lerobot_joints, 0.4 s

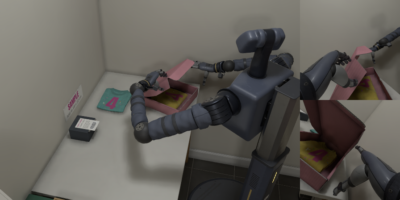R joints 35 67 -59 110 15 -16 53, 561 -235 116, 45 24 -86, 76 40 51, 96, tips 31 -22 119, 26 144 96, 4 153 102, -17 145 98, -40 123 85. L joints 53 43 -59 87 -44 43 127, 557 54 213, -8 -72 -69, -45 64 -62, 65, tips 14 -7 125, 22 -87 125, 4 -87 125, -13 -87 122, -27 -89 109. Torso joints 679. Base. Camera -474 1068 1264, 58 -51 -63, -66 -75 0
{"right_j1.pos": 34.7, "right_j2.pos": 66.6, "right_j3.pos": -58.8, "right_j4.pos": 110.5, "right_j5.pos": 15.1, "right_j6.pos": -15.6, "right_j7.pos": 52.9, "right_grip.pos": 100, "right_thumb_x.pos": 30.7, "right_thumb_y.pos": -21.6, "right_thumb_z.pos": 119.0, "right_index_x.pos": 26.4, "right_index_y.pos": 143.8, "right_index_z.pos": 96.3, "right_middle_x.pos": 4.2, "right_middle_y.pos": 153.5, "right_middle_z.pos": 102.1, "right_ring_x.pos": -17.4, "right_ring_y.pos": 144.9, "right_ring_z.pos": 97.6, "right_little_x.pos": -39.9, "right_little_y.pos": 123.1, "right_little_z.pos": 84.8, "left_j1.pos": 52.7, "left_j2.pos": 42.5, "left_j3.pos": -58.6, "left_j4.pos": 87.2, "left_j5.pos": -44.4, "left_j6.pos": 42.9, "left_j7.pos": 127.2, "left_grip.pos": 67, "left_thumb_x.pos": 14.5, "left_thumb_y.pos": -7.1, "left_thumb_z.pos": 124.6, "left_index_x.pos": 21.6, "left_index_y.pos": -86.7, "left_index_z.pos": 125.3, "left_middle_x.pos": 4.0, "left_middle_y.pos": -87.0, "left_middle_z.pos": 125.2, "left_ring_x.pos": -12.6, "left_ring_y.pos": -87.3, "left_ring_z.pos": 121.9, "left_little_x.pos": -27.4, "left_little_y.pos": -89.4, "left_little_z.pos": 109.0, "t1.pos": 678.9, "forward.pos": 0.0, "left.pos": 0.0, "turn_left.pos": 0.0}

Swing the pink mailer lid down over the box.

{"right_j1.pos": 35.1, "right_j2.pos": 66.3, "right_j3.pos": -59.0, "right_j4.pos": 111.6, "right_j5.pos": 15.3, "right_j6.pos": -17.3, "right_j7.pos": 52.7, "right_grip.pos": 100, "right_thumb_x.pos": 30.9, "right_thumb_y.pos": -21.8, "right_thumb_z.pos": 118.6, "right_index_x.pos": 26.4, "right_index_y.pos": 143.7, "right_index_z.pos": 96.5, "right_middle_x.pos": 4.2, "right_middle_y.pos": 153.4, "right_middle_z.pos": 102.2, "right_ring_x.pos": -17.1, "right_ring_y.pos": 144.0, "right_ring_z.pos": 98.4, "right_little_x.pos": -39.7, "right_little_y.pos": 123.2, "right_little_z.pos": 84.9, "left_j1.pos": 53.8, "left_j2.pos": 41.5, "left_j3.pos": -59.6, "left_j4.pos": 86.4, "left_j5.pos": -45.2, "left_j6.pos": 43.0, "left_j7.pos": 128.0, "left_grip.pos": 67, "left_thumb_x.pos": 14.6, "left_thumb_y.pos": -7.9, "left_thumb_z.pos": 124.8, "left_index_x.pos": 20.6, "left_index_y.pos": -85.5, "left_index_z.pos": 125.3, "left_middle_x.pos": 3.9, "left_middle_y.pos": -87.2, "left_middle_z.pos": 125.4, "left_ring_x.pos": -12.7, "left_ring_y.pos": -87.5, "left_ring_z.pos": 121.9, "left_little_x.pos": -27.4, "left_little_y.pos": -89.1, "left_little_z.pos": 108.9, "t1.pos": 678.8, "forward.pos": 0.1, "left.pos": 0.0, "turn_left.pos": 0.0}
